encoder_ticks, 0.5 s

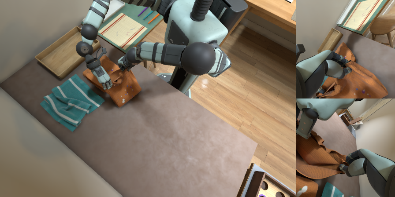R joints 114 19 54 78 15 -46 -101, 532 2 927, 3 14 -99, -18 98 13, 0, tips 17 37 102, 18 51 106, 3 49 105, -11 44 102. L joints 136 10 51 116 21 -12 -50, 396 -38 925, -5 14 -99, -33 93 15, 1, tips 12 -35 103, 18 -48 105, 4 -47 105, -11 -42 102. Torso joints 664. Base. Camera 556 383 1616, -23 -29 -93, -87 49 7
3340,2267,2661,2938,2223,1525,895,0,17,37,102,18,51,106,3,49,105,-11,44,102,3591,2165,2632,3367,2288,1911,1476,1,12,-35,103,18,-48,105,4,-47,105,-11,-42,102,664,0,0,2048

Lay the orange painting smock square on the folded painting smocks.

3394,2282,2624,2910,2234,1442,871,1,16,52,95,17,36,100,4,44,103,-11,44,102,3605,2108,2675,3287,2301,1865,1535,0,15,-53,95,17,-36,100,4,-42,102,-11,-42,102,664,0,0,2048
